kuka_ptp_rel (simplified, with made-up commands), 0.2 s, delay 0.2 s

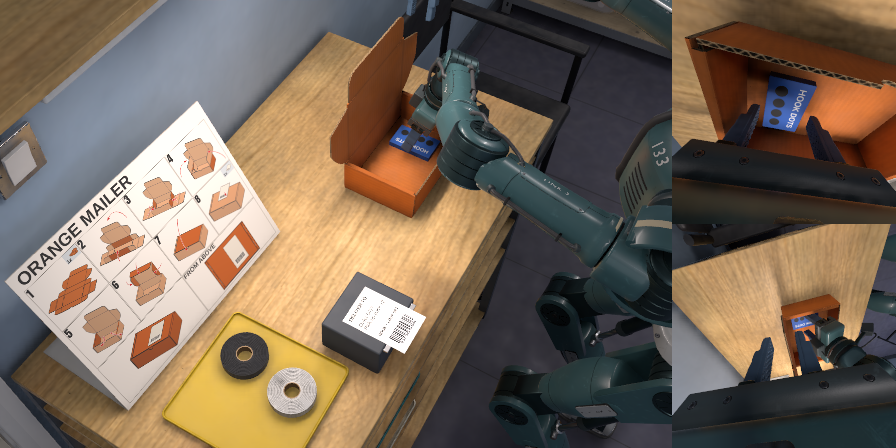R joints 100 15 -78 29 98 -105 -72, 621 -190 227, -7 26 -96, -100 0 7, 30. L joints 98 -4 -114 68 90 -65 73, 549 -64 37, 30 1 -95, 0 100 1, 65. Torso joints 360. Base. Camera 160 909 1143, 30 -51 -81, -86 -51 0

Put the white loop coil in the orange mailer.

R: PTP_REL {A1 0.02, A2 -0.17, A3 -0.03, A4 -0.14, A5 -0.04, A6 0.00, A7 0.02}
L: PTP_REL {A1 2.79, A2 5.16, A3 1.34, A4 4.53, A5 1.97, A6 -2.22, A7 -1.74}
L: GRIP(94.5)
